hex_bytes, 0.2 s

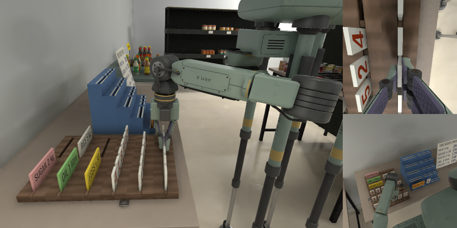R -14 358 613, 0 100 0, 100 0 6, 5. Base. Camera 400, 1 38 92, 100 -3 0

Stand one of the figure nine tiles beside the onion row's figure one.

8008006B4800800800FFF800800800
